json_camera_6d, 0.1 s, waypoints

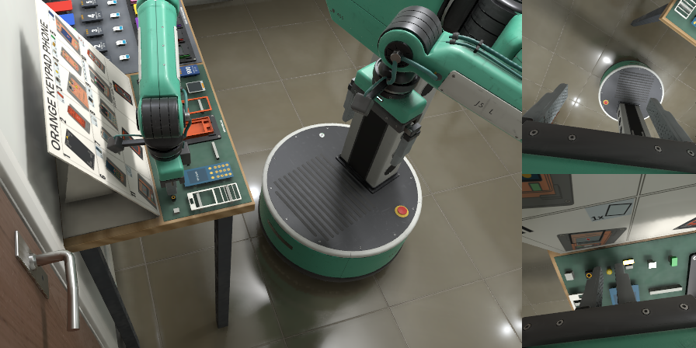R -192 22 1048, -7 59 81, -30 -78 54, 17. L 194 -66 860, -7 59 81, -61 -67 43, 110. Base. Camera 893, 7 -59 -81
{"right": {"position": [-0.192, 0.022, 1.048], "rotation": [-0.951, 0.204, -0.231, -0.300, -0.785, 0.542], "gripper": 0.017}, "left": {"position": [0.194, -0.066, 0.860], "rotation": [-0.791, 0.462, -0.401, -0.608, -0.666, 0.432], "gripper": 0.110}, "base": [0.000, 0.000, 0.000]}

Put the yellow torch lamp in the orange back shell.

{"right": {"position": [-0.193, 0.022, 1.047], "rotation": [-0.950, 0.199, -0.239, -0.301, -0.787, 0.539], "gripper": 0.008}, "left": {"position": [0.194, -0.066, 0.861], "rotation": [-0.791, 0.461, -0.402, -0.608, -0.665, 0.433], "gripper": 0.110}, "base": [0.000, 0.000, 0.000]}
